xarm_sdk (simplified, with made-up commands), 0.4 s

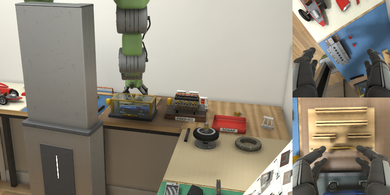R 620 -3 48, 34 3 -94, 9 -100 0, 77, tips 18 -47 147, 18 47 147, -18 47 147, -18 -47 147. L 481 507 208, 0 0 -100, 90 -44 0, 126, tips 18 74 147, 18 -74 147, -18 -74 147, -18 74 147. Base. Camera -1172 -695 733, 89 31 -34, 33 -94 0
right.set_servo_cartesian([620.0, -3.4, 48.2, 179.7, -19.7, 5.4])
right.set_gripper_position(520)
right.move_thumb(18.4, -46.6, 147.1)
right.move_index(18.4, 46.6, 146.6)
right.move_middle(-18.4, 47.1, 146.6)
right.move_ring(-18.4, -46.8, 146.6)
left.set_servo_cartesian([480.8, 507.4, 208.0, 179.8, 0.2, 63.8])
left.set_gripper_position(850)
left.move_thumb(18.4, 74.0, 146.6)
left.move_index(18.4, -74.1, 146.5)
left.move_middle(-18.4, -74.1, 146.5)
left.move_ring(-18.4, 74.1, 146.5)
base.move(0.0, 0.0, 0.0)

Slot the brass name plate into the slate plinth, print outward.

right.set_servo_cartesian([619.9, -4.0, 45.0, 179.7, -19.7, 5.5])
right.move_thumb(18.4, -46.5, 147.1)
right.move_middle(-18.4, 47.1, 147.2)
right.move_ring(-18.4, -46.7, 147.1)
left.set_servo_cartesian([480.9, 507.3, 208.0, 179.8, 0.2, 63.8])
